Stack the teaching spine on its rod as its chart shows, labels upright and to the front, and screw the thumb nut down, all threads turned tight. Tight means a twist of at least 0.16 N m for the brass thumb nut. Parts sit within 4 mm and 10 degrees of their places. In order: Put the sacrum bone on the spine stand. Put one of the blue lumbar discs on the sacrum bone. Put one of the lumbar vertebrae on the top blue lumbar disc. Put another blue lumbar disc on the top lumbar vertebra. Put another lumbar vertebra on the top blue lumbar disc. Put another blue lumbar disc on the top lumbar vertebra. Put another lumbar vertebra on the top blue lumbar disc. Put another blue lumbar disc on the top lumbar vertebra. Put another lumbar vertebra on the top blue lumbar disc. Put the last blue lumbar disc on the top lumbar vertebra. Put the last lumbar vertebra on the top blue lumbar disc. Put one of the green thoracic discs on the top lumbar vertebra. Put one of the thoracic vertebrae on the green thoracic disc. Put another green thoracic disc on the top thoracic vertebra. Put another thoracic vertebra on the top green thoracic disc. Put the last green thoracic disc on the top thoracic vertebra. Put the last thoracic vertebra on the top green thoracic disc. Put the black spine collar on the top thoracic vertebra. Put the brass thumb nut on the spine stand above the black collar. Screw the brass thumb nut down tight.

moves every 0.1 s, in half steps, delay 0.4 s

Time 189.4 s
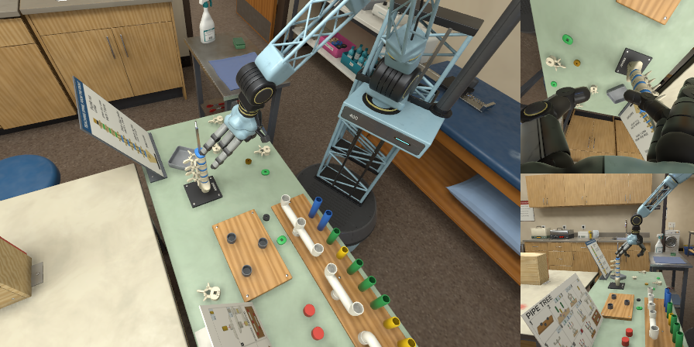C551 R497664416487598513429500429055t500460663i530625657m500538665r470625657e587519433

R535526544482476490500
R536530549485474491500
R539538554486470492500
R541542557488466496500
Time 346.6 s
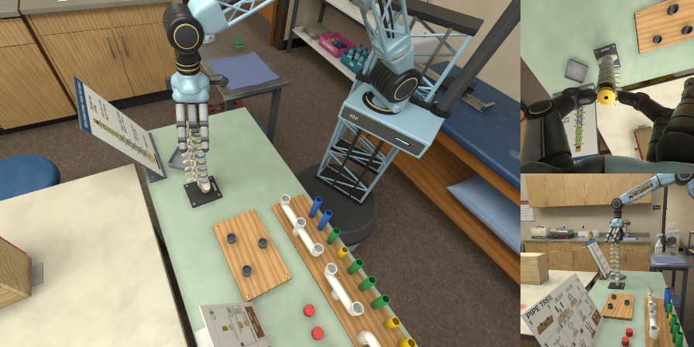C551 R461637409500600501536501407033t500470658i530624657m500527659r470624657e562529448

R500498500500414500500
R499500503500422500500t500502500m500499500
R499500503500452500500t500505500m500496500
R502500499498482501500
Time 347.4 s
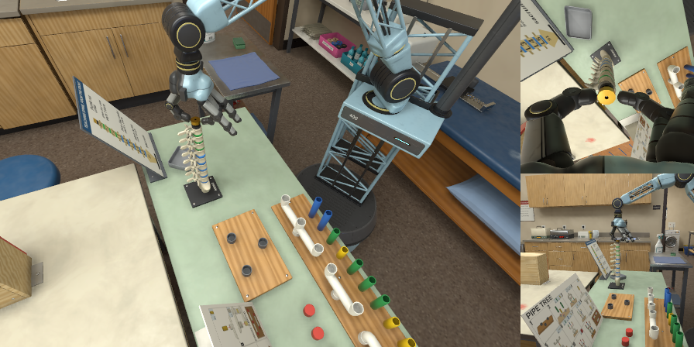C551 R461637409500600500599500486029t500473658i530624657m500525659r470624657e559530457

R500500500500508500500t500508496i500494505m500489494r500494505
R500502500499542498500t500513494i500493506m500483490r500493506
R499500498499574498500i500492506m500482490r500492506
R501498497500586500500t500513495i500492506m500481490r500492506
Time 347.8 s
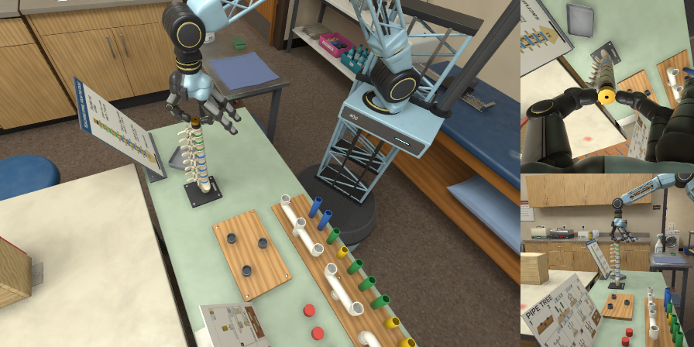C551 R462637409500600500599500486027t500472658i530624657m500522661r470624657e559530457

R501500497500588500500i500492506r500492506
R501500497500588500500i500492505r500492505
R501500497502588499500i500492505r500492505
R501500497500586500500i500492505r500492505
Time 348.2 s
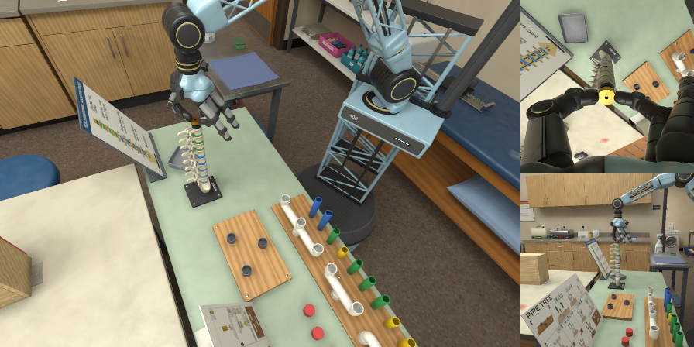C551 R461637409500600500583500444022t500475657i530616664m500521659r470616664e561529453

R501500497500586500500i500492505r500492505
R501500497499588498500i500492505r500492505
R501502497499588498500i500491504r500491504
R501500497500588500500
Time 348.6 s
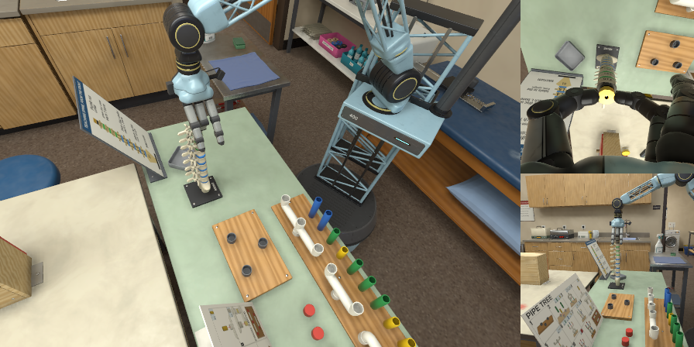C551 R461637409500600500529500404022t500475657i530607670m500521659r470607670e563529448

R501500497500588500500
R501502497500586500500
R501502497500586500500
R501502497500588500500
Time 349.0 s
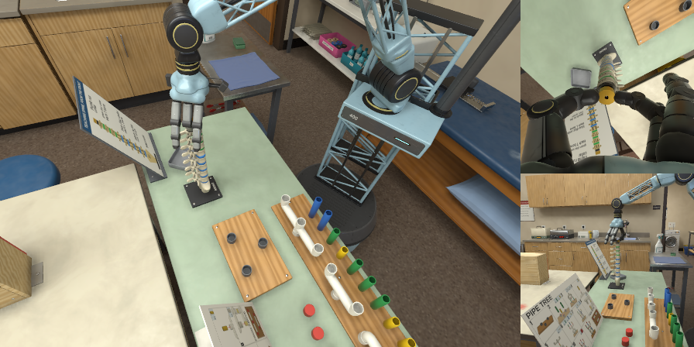C551 R461637409500600500471500404022t500475657i530598675m500521659r470598675e565529442

R501502497500588500500
R501502497500588500500
R501502497500586500500e509508466
R502502499500586500500
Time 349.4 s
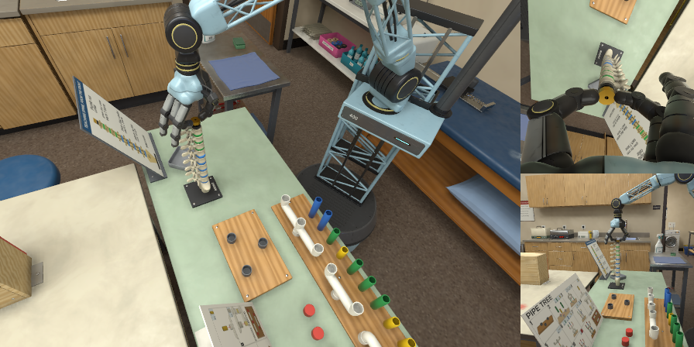C551 R461637409500600500418500443022t500475657i530595675m500521659r470595676e566530436

R502502499500588500500
R502502499500588500500
R502502499500590500500
R502502499500590500500
